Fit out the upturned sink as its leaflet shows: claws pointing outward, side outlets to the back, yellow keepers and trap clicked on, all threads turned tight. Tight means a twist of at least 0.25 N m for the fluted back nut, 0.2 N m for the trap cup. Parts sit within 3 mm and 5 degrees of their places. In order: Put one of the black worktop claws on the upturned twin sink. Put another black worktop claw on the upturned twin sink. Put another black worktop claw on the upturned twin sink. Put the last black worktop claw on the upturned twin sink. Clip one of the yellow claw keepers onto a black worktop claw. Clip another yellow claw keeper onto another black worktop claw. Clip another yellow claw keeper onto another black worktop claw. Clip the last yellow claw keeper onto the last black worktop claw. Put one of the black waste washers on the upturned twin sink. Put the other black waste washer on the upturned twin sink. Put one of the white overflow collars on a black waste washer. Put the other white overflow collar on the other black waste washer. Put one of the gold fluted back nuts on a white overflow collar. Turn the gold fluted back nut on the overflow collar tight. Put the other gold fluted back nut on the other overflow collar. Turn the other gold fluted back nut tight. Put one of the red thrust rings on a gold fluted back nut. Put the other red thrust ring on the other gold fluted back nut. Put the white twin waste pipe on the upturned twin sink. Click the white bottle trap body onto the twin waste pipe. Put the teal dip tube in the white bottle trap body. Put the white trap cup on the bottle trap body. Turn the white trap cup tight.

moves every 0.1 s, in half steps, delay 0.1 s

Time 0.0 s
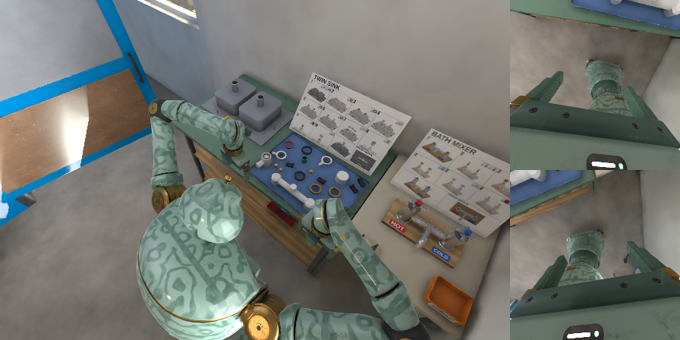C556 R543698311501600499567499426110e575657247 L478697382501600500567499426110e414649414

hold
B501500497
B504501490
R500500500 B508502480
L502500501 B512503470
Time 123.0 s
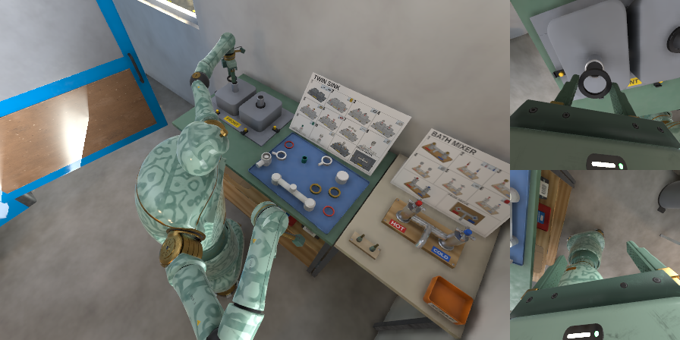C556 R506698307500600499490499400110e480657241 L461719560500600500535500406057e430678496

hold
L506514505
L515528511502500501500
L516528512
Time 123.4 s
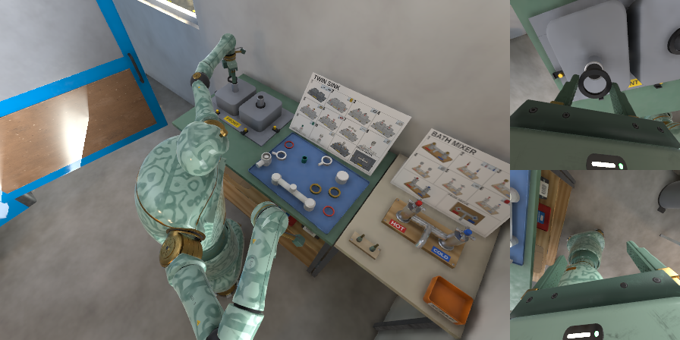C556 R506698307500600499490499400110e480657241 L462722561500600500535500406057e432679496

L511520509
L505514504
L500512500
L498514499
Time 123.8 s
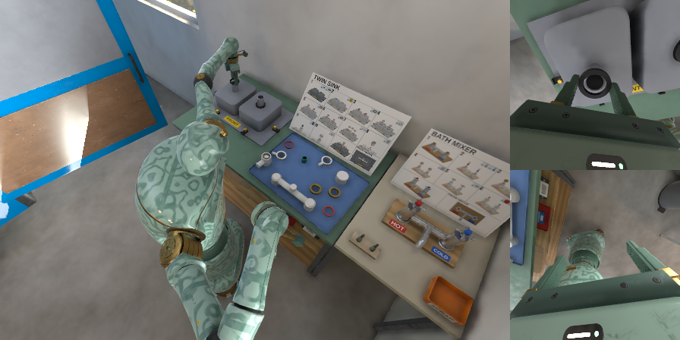C556 R506698307500600499490499400110e480657241 L464726562500600501535501406057e434681497

L498514499
L500508500
hold
hold
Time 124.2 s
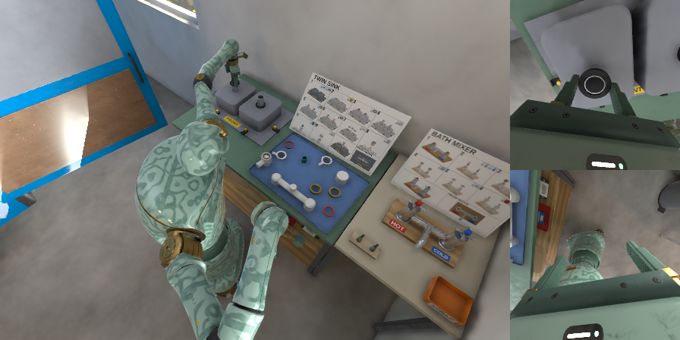C556 R506698307500600499490499400110e480657241 L464728562500600501535501406057e434682497

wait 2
L498520499
L498542499
L500552500e496526500
L500550500
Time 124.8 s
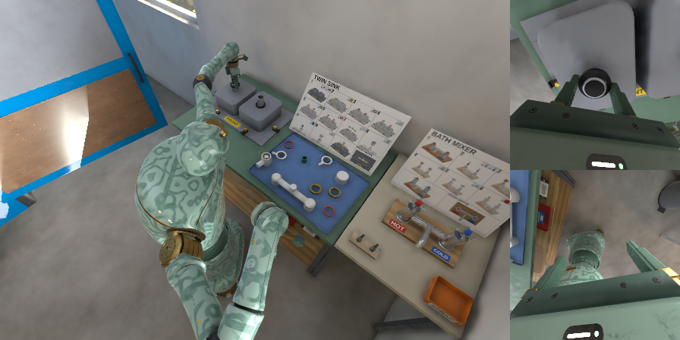C556 R506698307500600499490499400110e480657241 L464733562500600501535501406057e433683497

L501538498
L499522497
L500510500
L500504500
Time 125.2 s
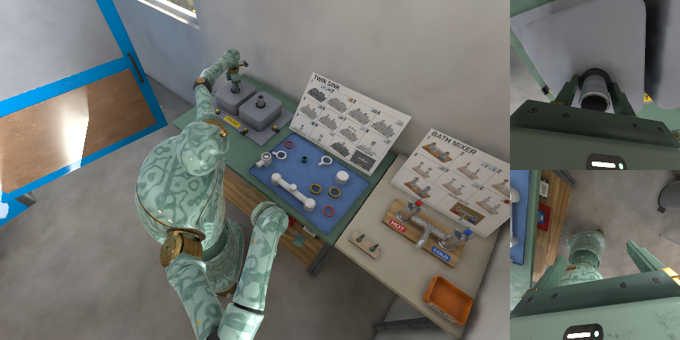C556 R506697307500600499490499400110e480657241 L464741562500600501535501406057e432687497

hold
hold
L499500502
hold
L500500500
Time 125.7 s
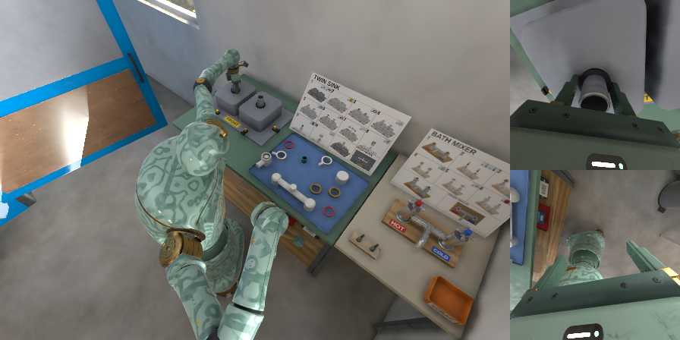C556 R506698307500600499490499400110e480657241 L464741562500600501535501406057e433687497

hold
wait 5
L500500500500500500511
hold
hold
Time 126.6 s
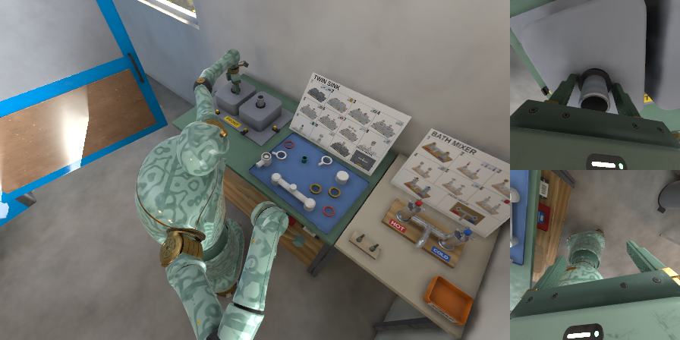C556 R506698307500600499490499400110e480657241 L464741562500600501535501406068e432687497

hold
L498488499
L498468499
L498442499
L498420499
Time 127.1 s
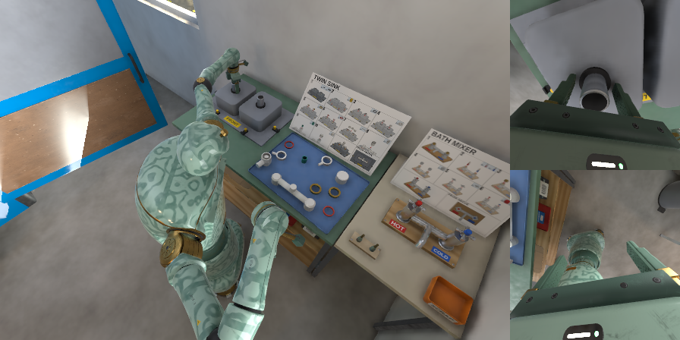C556 R506698307500600499490499400110e480657241 L464737562500600501535501406068e432685497

L504422478500502500500
L512444440498504499500
L518468407498506499500
L523492387498508499500e424488469
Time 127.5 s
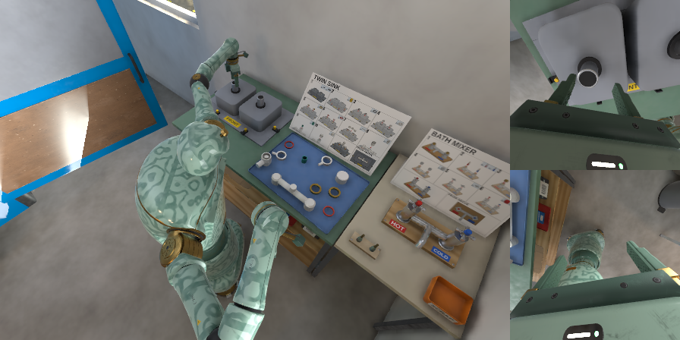C556 R506698307500600499490499400110e481657241 L466723554500600501533501406068e423678493

L529510379497510501500e436496471
L535520377497510501500e454498476
L539522382497510501500
L543524383496510498500
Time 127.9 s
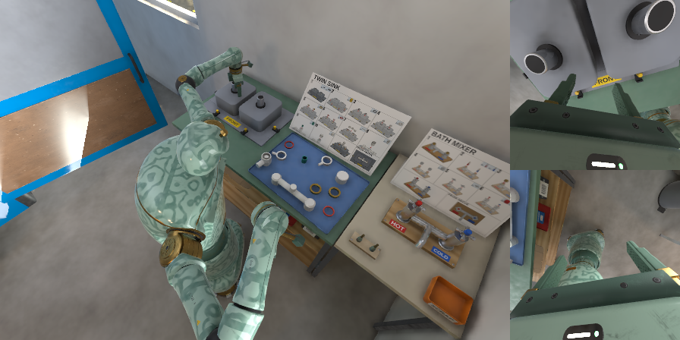C556 R506698307500600499490499400110e481657241 L473725530499600502527502404068e413677488

L546524385496508498500e495496496
L551524389496508500500e508502506
L557524390497510501503e525498514
L561524392498510499500e539496520
